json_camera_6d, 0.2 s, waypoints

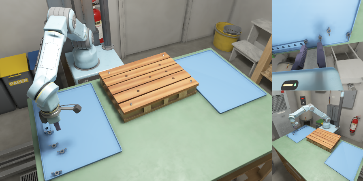R -307 142 866, 0 72 69, 42 63 -66, 30. Base. Camera 821, 0 -72 -69
{"arm": {"position": [-0.307, 0.142, 0.866], "rotation": [0.909, -0.289, 0.300, 0.417, 0.629, -0.656], "gripper": 0.030}, "base": [0.000, 0.000, 0.000]}

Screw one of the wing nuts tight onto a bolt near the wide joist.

{"arm": {"position": [-0.331, 0.175, 0.862], "rotation": [0.911, -0.286, 0.298, 0.413, 0.629, -0.658], "gripper": 0.030}, "base": [0.000, 0.000, 0.000]}
